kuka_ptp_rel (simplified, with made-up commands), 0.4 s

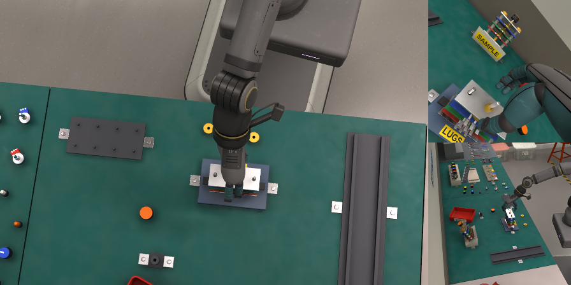R joints -30 4 -33 112 22 30 -26, 508 27 123, 1 4 -100, 99 16 1, 53, tips 13 6 104, 18 72 105, 3 72 105. Torso joints 429. Base. Camera 703 50 1344, -20 -6 -98, -27 96 -1

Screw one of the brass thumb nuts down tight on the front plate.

PTP_REL {A1 0.21, A2 -7.09, A3 -0.22, A4 0.86, A5 -0.15, A6 7.29, A7 -8.69}
GRIP(38.0)
SET_thumb({thumb_x 0.0, thumb_y 6.2, thumb_z 0.0})
SET_index({index_x 0.0, index_y -8.2, index_z 0.0})
SET_middle({middle_x 0.0, middle_y -7.8, middle_z 0.1})
